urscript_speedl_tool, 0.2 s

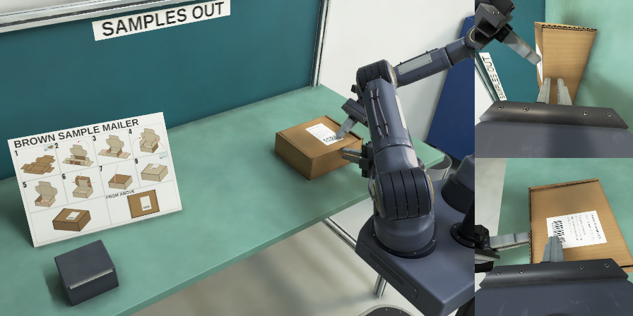R 366 821 1278, -62 71 -35, -50 -1 87, 0. L 379 852 1206, -66 25 71, 13 97 -22, 13. Base. Camera 923, 1 59 81, 100 -2 0

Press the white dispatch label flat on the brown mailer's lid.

speedl(in_tool([0.003, -0.009, 0.000, 0.00, 0.00, 0.00]), a=5) # right
rq_move(255) # right
speedl(in_tool([0.000, 0.000, 0.000, 0.00, 0.00, 0.00]), a=5) # left
rq_move(224) # left
set_base([0.000, 0.000, 0.00])
